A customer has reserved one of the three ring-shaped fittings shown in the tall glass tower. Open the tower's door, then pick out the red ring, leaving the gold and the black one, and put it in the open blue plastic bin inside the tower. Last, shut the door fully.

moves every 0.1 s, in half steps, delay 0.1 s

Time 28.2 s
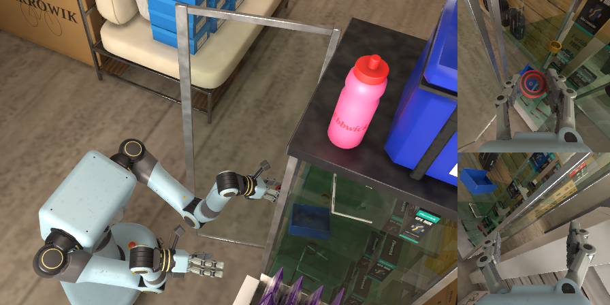C554 R507819380596527509527426438104e451882388 L560827450583549526538482409045e486873448

L511598531496472498500
L511598531497472499500
L508596530496474500500
L509594527495476499500
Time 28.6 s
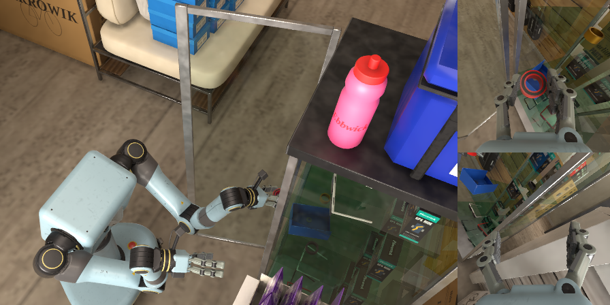C554 R507819380596527509527426438104e451882388 L561845456578548539554480418045e481888450

L508586525496478500500
L506574522496480500500
L505554516497484499500
L502536511497490499500
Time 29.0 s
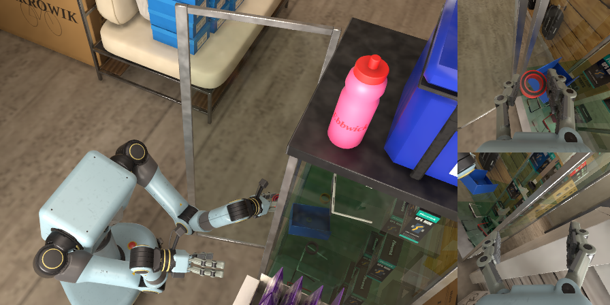C554 R507819380596527509527426438104e451882388 L563865462570550551567477430045e477899455

L500518504498496501500
hold
hold
hold
